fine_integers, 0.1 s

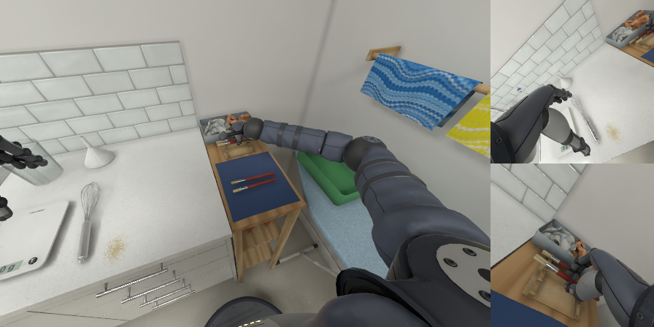R 710 -204 963, 28 0 -96, 96 -1 28, 7, tips 15 35 124, 24 57 125, 6 57 126, -10 42 56, -22 42 51. L 434 277 1201, 0 0 -100, -100 0 0, 96, tips 15 12 123, 21 -106 124, 4 -106 125, -13 -107 122, -28 -104 102. Base. Head -20 46. Camera 126 -28 1441, 66 -24 -72, -34 -94 0
70953,-20380,96266,20813,20595,2878,730,1528,3495,12395,2359,5738,12519,615,5712,12554,-1032,4194,5625,-2183,4165,5090,43357,27731,120075,22217,-22197,8,9600,1510,1203,12308,2107,-10567,12423,401,-10621,12530,-1250,-10690,12154,-2811,-10438,10221,0,0,0,-3503,7975

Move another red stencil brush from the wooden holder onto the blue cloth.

69251,-20294,96237,20974,20753,2611,0,1613,4412,12115,2286,5309,12385,560,5271,12384,-1006,4178,5646,-2145,4164,5081,43373,27747,120065,22218,-22199,12,9600,1510,1203,12307,2107,-10567,12423,401,-10621,12530,-1250,-10690,12154,-2811,-10438,10221,-1,0,2,-3505,7974
